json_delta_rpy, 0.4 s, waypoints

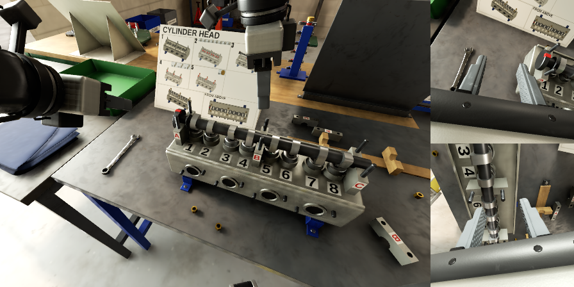R 407 -153 252, -6 -18 -98, 95 -33 0, 50. L 442 135 239, 72 -26 -64, -35 -94 0, 45. Base. Head -9 46. Camera 119 -13 432, 68 -11 -72, -16 -99 0

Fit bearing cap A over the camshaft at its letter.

{"right": {"position": {"x": 28.5, "y": -91.2, "z": -26.3}, "rotation": {"roll": 2.3, "pitch": -0.8, "yaw": 21.2}, "grip": 0.90}, "left": {"position": {"x": 0.2, "y": 0.2, "z": 0.4}, "rotation": {"roll": -0.1, "pitch": 0.0, "yaw": 0.1}}, "base": {"forward": -0.2, "left": 0.0, "turn_left": 0.0}}
